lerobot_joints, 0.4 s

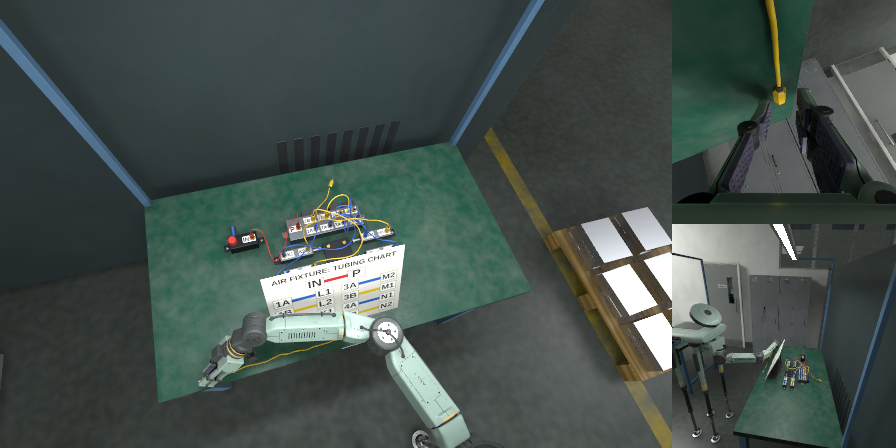R joints -10 86 -84 67 114 -55 -12, 620 614 34, -27 70 -66, -93 1 38, 27. Torso joints 596. Base. Camera 507 343 1189, 39 -19 -90, -28 -96 8
{"j1.pos": -10.3, "j2.pos": 86.2, "j3.pos": -83.8, "j4.pos": 67.5, "j5.pos": 114.5, "j6.pos": -54.9, "j7.pos": -11.9, "grip.pos": 23, "t1.pos": 596.3, "forward.pos": 0.0, "left.pos": 0.0, "turn_left.pos": 0.0}

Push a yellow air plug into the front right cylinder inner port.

{"j1.pos": -10.4, "j2.pos": 84.9, "j3.pos": -84.1, "j4.pos": 67.4, "j5.pos": 113.6, "j6.pos": -54.4, "j7.pos": -12.4, "grip.pos": 23, "t1.pos": 596.2, "forward.pos": 0.0, "left.pos": 0.0, "turn_left.pos": 0.0}
